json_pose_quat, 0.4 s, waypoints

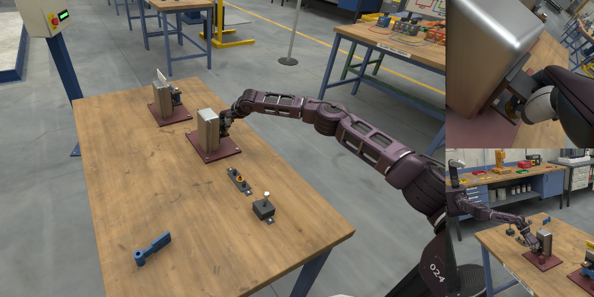R 434 -703 71, 13 4 -99, 35 -94 1, 0, tips 14 38 101, 19 45 103, 5 41 101, -8 35 49, -18 34 44. Base. Camera 637 127 681, -18 -75 -64, -98 21 3
{"arm": {"position": [0.434, -0.703, 0.071], "rotation": [0.007, -0.981, -0.180, -0.067], "gripper": 0.000, "thumb": [0.014, 0.038, 0.101], "index": [0.019, 0.045, 0.103], "middle": [0.005, 0.041, 0.101], "ring": [-0.008, 0.035, 0.049], "little": [-0.018, 0.034, 0.044]}, "base": [0.000, 0.000, 0.000]}

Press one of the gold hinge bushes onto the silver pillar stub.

{"arm": {"position": [0.423, -0.707, 0.080], "rotation": [0.012, -0.982, -0.180, -0.060], "gripper": 0.005, "thumb": [0.013, 0.030, 0.104], "index": [0.020, 0.049, 0.105], "middle": [0.005, 0.047, 0.104], "ring": [-0.008, 0.034, 0.053], "little": [-0.018, 0.033, 0.048]}}
